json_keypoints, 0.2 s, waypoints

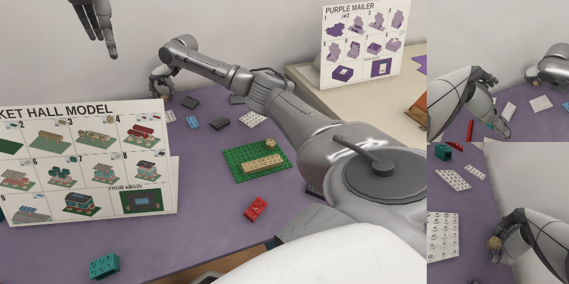R 823 -249 24, 0 -1 -100, 75 66 0, 42, tips 14 21 134, 25 80 135, 7 80 135, -11 43 71. L 680 -103 324, 0 0 -100, -100 0 0, 104, tips 9 10 133, 25 -112 135, 6 -113 135, -11 -113 131. Base. Camera 123 -44 535, 55 -35 -75, -54 -84 0
{"right": {"points": [823.3, -247.9, 144.4, 799.9, -269.3, 24.5, 846.6, -228.0, 24.3], "thumb": [13.8, 21.5, 134.3], "index": [25.3, 79.9, 135.5], "middle": [6.8, 80.3, 135.3], "ring": [-10.9, 43.2, 70.9]}, "left": {"points": [680.2, -103.3, 443.7, 618.1, -103.0, 323.8, 741.8, -102.9, 323.5], "thumb": [8.8, 9.9, 133.1], "index": [24.9, -112.5, 134.8], "middle": [6.5, -112.6, 135.3], "ring": [-11.4, -113.3, 131.3]}, "base": [0.0, 0.0, 0.000]}

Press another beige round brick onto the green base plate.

{"right": {"points": [822.9, -247.7, 143.2, 800.3, -268.5, 23.3, 845.4, -228.5, 23.0], "thumb": [13.8, 23.5, 134.3], "index": [25.3, 77.9, 135.5], "middle": [6.8, 78.3, 135.3], "ring": [-10.9, 43.2, 70.7]}, "left": {"points": [679.9, -103.6, 443.8, 617.8, -103.2, 324.0, 741.5, -103.1, 323.7]}, "base": [0.0, -0.1, 0.000]}
